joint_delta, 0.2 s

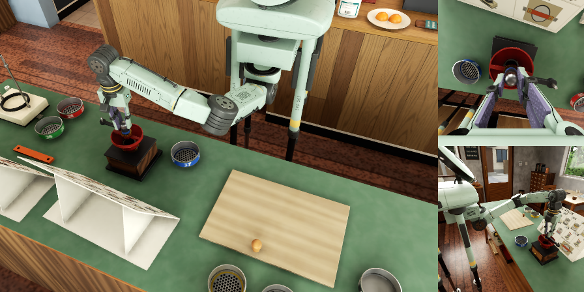R joints 3 110 71 83 -109 -110 80, 577 -386 1002, 0 0 -100, 14 -99 0, 23. Torso joints 560. Base. Camera 1274 217 1812, -63 -24 -74, -33 94 -2

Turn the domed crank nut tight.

R502492492501508493618489 B500500500
